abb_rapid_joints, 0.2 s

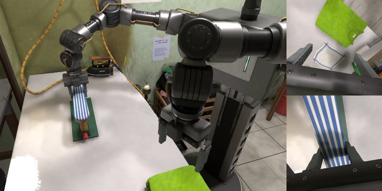R joints 104 47 -126 70 -69 18 49, 573 -499 145, -1 0 -100, -91 41 1, 55. L joints 117 9 -114 67 -84 32 143, 614 155 332, 0 0 -100, 0 100 0, 110. Torso joints 763. Base. Camera 938 363 763, -56 -60 -57, -74 67 2
T_ROB_R: MoveAbsJ [104.0,46.5,-125.7,70.4,-69.1,17.7,48.5], vmax, fine, tool0;
T_ROB_R: g_MoveTo 55.4;
T_ROB_L: MoveAbsJ [117.3,9.3,-113.7,66.7,-84.1,32.1,143.4], vmax, fine, tool0;
T_ROB_L: g_MoveTo 110.0;
Set_torso [762.8];
Set_base [0.0,0.0,0.0];

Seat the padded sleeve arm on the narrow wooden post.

T_ROB_R: MoveAbsJ [103.7,46.4,-125.7,70.2,-68.9,17.8,48.4], vmax, fine, tool0;
T_ROB_R: g_MoveTo 79.4;
T_ROB_L: MoveAbsJ [117.3,9.2,-113.8,66.5,-84.1,32.1,143.3], vmax, fine, tool0;
